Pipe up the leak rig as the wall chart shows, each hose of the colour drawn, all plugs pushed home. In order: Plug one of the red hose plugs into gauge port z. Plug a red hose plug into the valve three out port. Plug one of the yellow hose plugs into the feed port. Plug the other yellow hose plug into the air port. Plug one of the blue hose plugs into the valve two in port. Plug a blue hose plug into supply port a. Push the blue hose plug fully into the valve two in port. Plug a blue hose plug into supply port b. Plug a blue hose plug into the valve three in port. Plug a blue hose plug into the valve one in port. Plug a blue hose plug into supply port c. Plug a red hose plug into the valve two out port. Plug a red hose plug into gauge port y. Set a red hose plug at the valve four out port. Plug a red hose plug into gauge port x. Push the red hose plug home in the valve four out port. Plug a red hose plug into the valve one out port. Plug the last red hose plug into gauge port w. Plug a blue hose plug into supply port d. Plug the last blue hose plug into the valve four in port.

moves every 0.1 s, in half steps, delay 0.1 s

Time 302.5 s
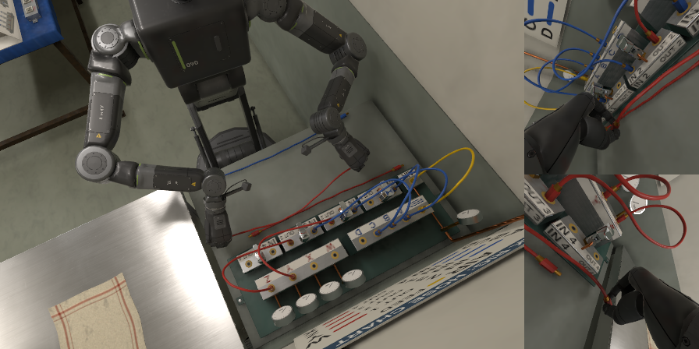C568 R451748289474593476534486407001t516535625i515558627m507545562r490543556l478542551e379683329 L564746351533594509444512582001t515464624i516441626m507455563r490457556l478458551e560711442

R492480487492506463500 L484468479469494517500e501498515
R492480487494508462500 L483468477468494518500
R492480487496508463500 L481466474470494519500
R494480487496508463500e462504512 L478466473471494522500
R495478485498510463500 L475464468471492522500
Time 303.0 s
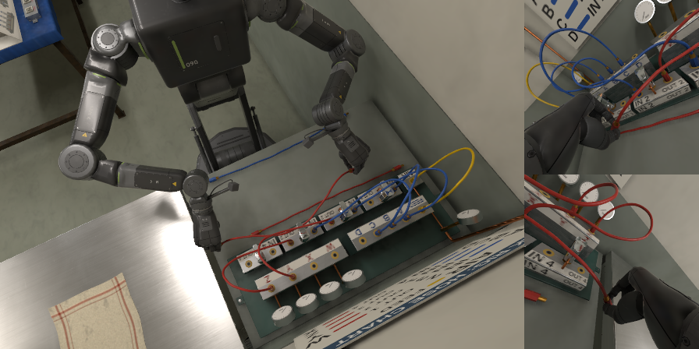C568 R451744285501596473522473406001t516535625i515558627m507545562r490543556l478542551e369685332 L559739344519597486438523575001t515464624i516441626m507455563r490457556l478458551e559711444

R495476483500510464500 L475462463471492522500
R493476483500510464500 L472462458473492522500
R495478485500512464500 L471462456473492522500
R496478486503512463500 L470462453474490525500
R498478489504514463500 L470464453476490526500
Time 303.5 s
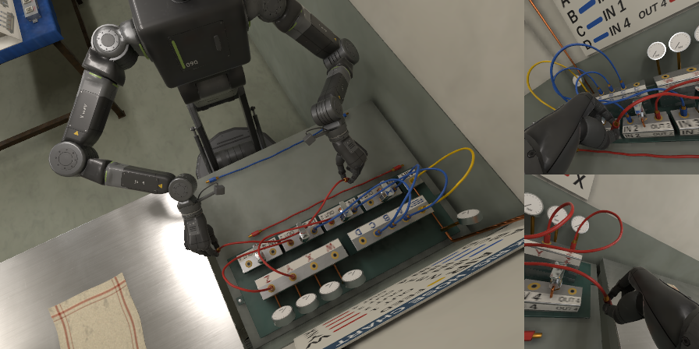C568 R451738280532590472501470405001t516535625i515558627m507545562r490543556l478542551e359687336 L551728331500592461426526562001t515464624i516441626m507455563r490457556l478458551e553717438

R499478491506514464500e487506508 L467464448476488526500
R502480494508516467500 L466466446478486526500e467520448
R503480497507516468500 L465468443480486527500
R504482501509518467500 L464470441480486527500
R505482504511520468500 L461472435482486528500
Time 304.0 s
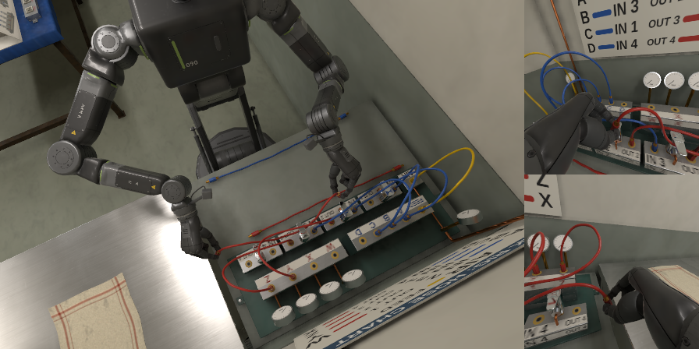C568 R453733278552581471481478404001t515535625i515558627m507545562r490543556l478542551e357689338 L543721317486582445415519549001t515464624i516441626m507455563r490457556l478458551e547722427

R506482506513520470500 L460472428484484526500
R505484510510520478500 L458472420488484521500
R506488513508520484500 L457478411492484516500t502481493i504520492
R520502509505516491500 L459490405497488509500t503477491i505524490
R536520500503510497500e546516489 L461506401499490504500t504474489i505527487e464460417
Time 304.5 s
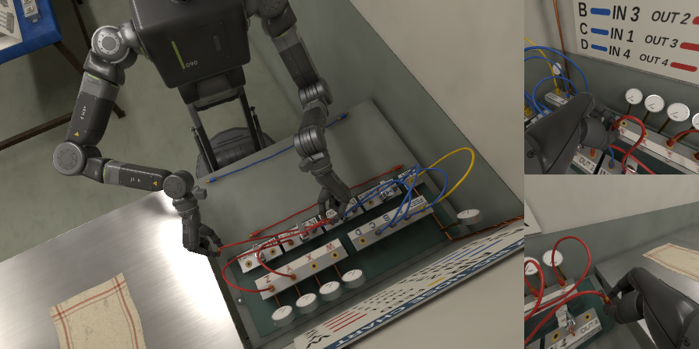C568 R455729280562571468461493408001t514535625i516558627m507545562r490543556l478542551e358693339 L533714295479572434407506536001t514464624i517441626m507455563r490457556l478458551e532723406

R554542485502506501500e565522485 L464524404t506471487i506530485e490446431
R564552474e576526489 L472534416500498500500t507468484i507533482e493450442
R561552477t504521492i504478491 L481540438t508464482i508535480e482468460
R546542484t505524490i505475489 L486538461e477486475
R529530491t505528487i505471486 L491534478e481496487
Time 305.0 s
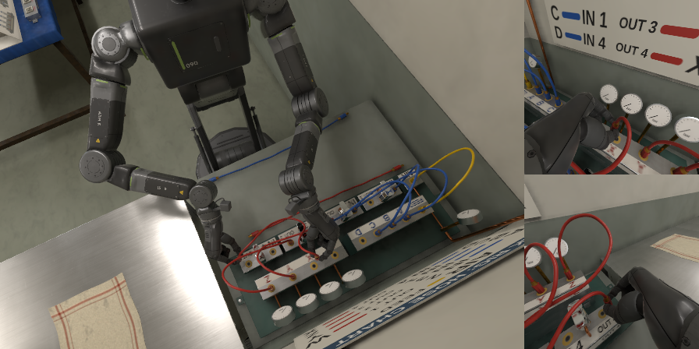C568 R469741275561572467458494410001t514535625i517558627m507545562r490543556l478542551e374699337 L525722273480572433406504533000t513463624i516441626m507455563r490457556l478458551e526712389

R519522494t506531485i505468483 L493530489t508465481
R510512495t505524490i504475489m500501500 L498520495t508467483i507533482
R507504498t505518493i502481492 L500510500t507475489i505526488m500500499l500500499
R502500501 L502502501500498500500t505483494i503518493r500499499
Rt505519493 L501500503t505484494
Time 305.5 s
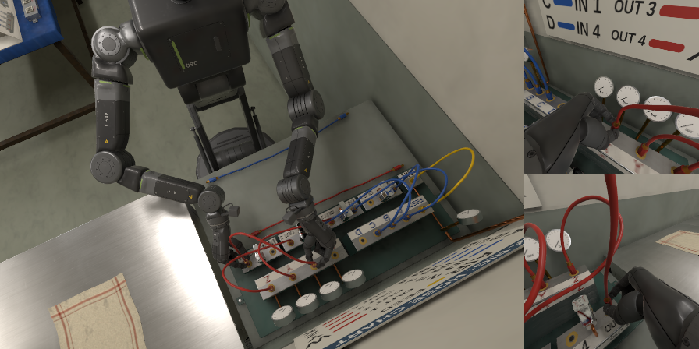C568 R473746273561572467458494410002t515535624i516558626m507546562r490543556l478542551e380702337 L524728270480572433406505533000t515463624i516441626m507455562r490457556l478458551e522712387

hold
Lt502483494m500500501
Rt501519494
hold
R501496503 L503498503
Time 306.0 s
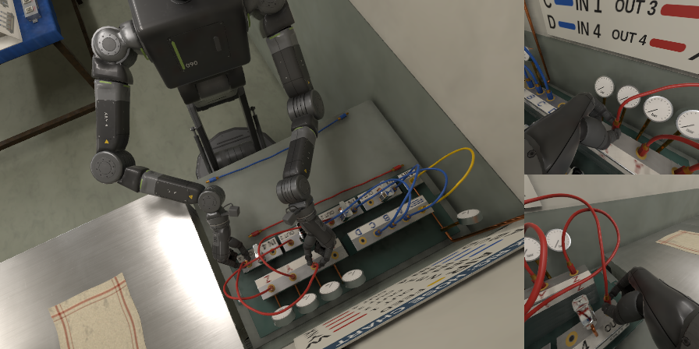C568 R472746273561572467458494410002t518535624i516558626m507546562r490543556l478542551e380702337 L524728270481572433405505532001t517464624i516441626m507455562r490456555l478458550e522712387

R503496503t500519493 L502496505
hold
Lt499483494r500501501l501500501
Rt499518493i504480492 L501498503
hold
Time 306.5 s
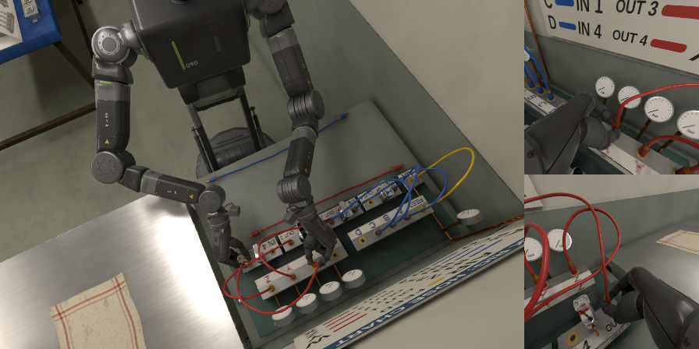C568 R473746273561572467458494410002t518536625i515558626m507546562r490543556l478542551e380702337 L524728270481572433405505532001t517464624i516441626m507455563r490457556l478458550e523712388

hold
hold
hold
hold
hold
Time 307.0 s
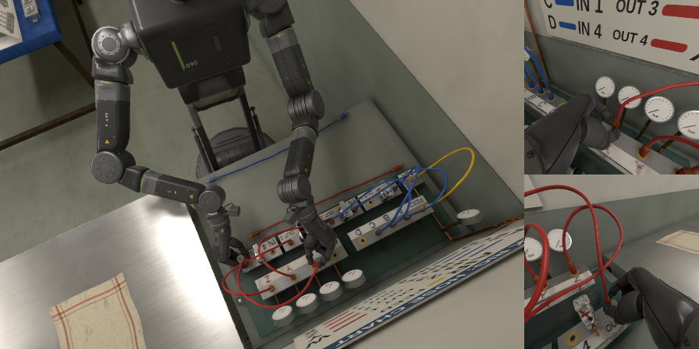C568 R473746273561572467458494410002t515536624i518558626m507546562r490543556l478542551e380702337 L524728270481572433405505532001t516464624i516441626m507455563r490457556l478458551e523712388

hold
Rt503518493
hold
hold
hold
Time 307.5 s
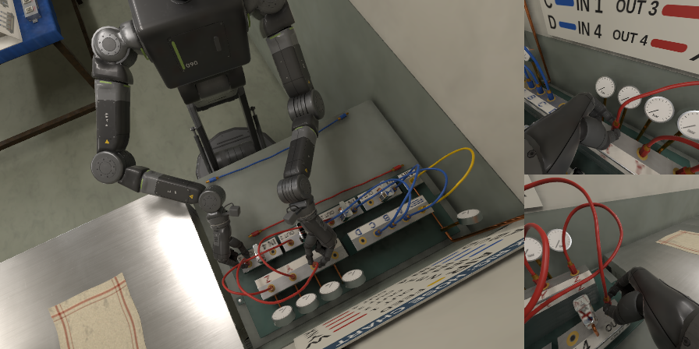C568 R473746273561572467458494410002t515536624i518558626m507546562r490543556l478542551e380702337 L524728270481572433405505532001t516464624i516441626m507455563r490457556l478458551e523712388

hold
Rt504518494
hold
hold
hold
hold
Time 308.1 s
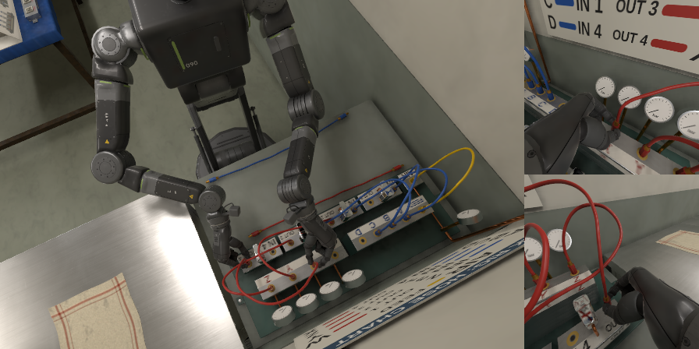C568 R473746273561572467458494410002t516535624i518558626m507546562r490543556l478542551e380702337 L524728270481572433405505532001t516464624i516441626m507455563r490457556l478458551e523712388

hold
hold
Rt504519493
hold
hold
hold
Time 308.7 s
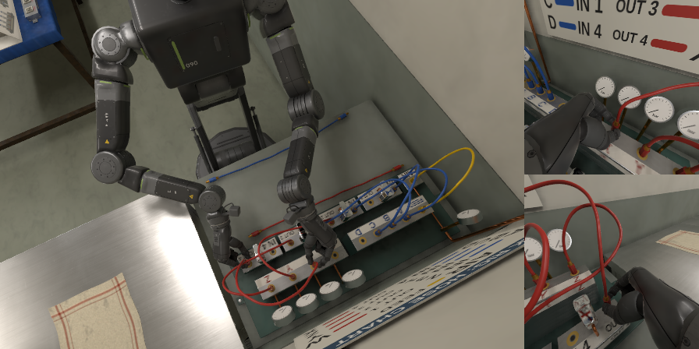C568 R473746273561572467458494410002t517535624i518558626m507546562r490543556l478542551e380702337 L524728270481572433405505532001t515464624i516441626m507455563r490457556l478458551e523712388

hold
hold
hold
hold
hold
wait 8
